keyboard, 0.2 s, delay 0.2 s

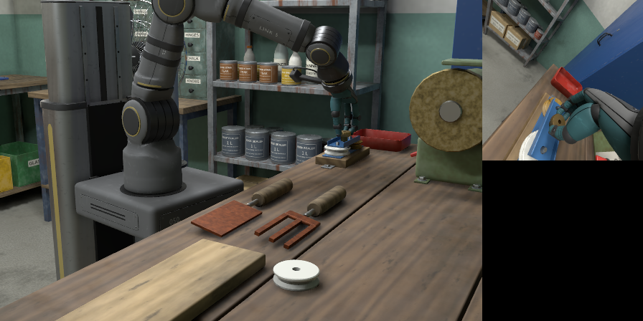R 229 246 1247, 0 100 -2, 68 1 74, 20, tips 14 24 104, 17 57 105, 3 57 105. Base. Camera 312, 0 25 97, 100 0 0

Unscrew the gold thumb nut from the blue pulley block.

> s1 q23 x15
